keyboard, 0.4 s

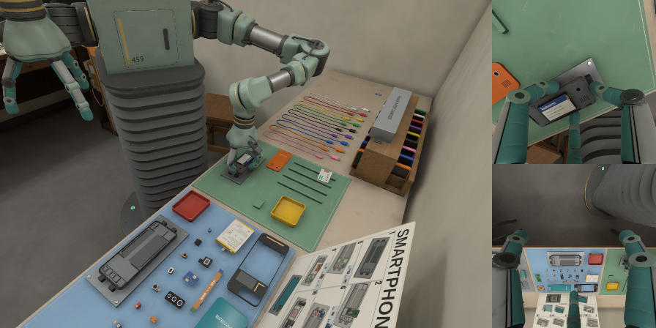R -352 270 484, 0 100 0, 89 0 45, 142, tips 0 -82 147, 71 41 147, -71 41 147. L 16 554 642, -2 100 -3, -55 -4 -83, 54, tips 0 35 146, 30 -17 146, -31 -17 146. Base. Camera 584, 4 65 76, 100 -6 0

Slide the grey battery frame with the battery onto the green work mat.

L> r9 x16 thumb 0 -2 -1 index -2 1 -1 middle 2 1 -1
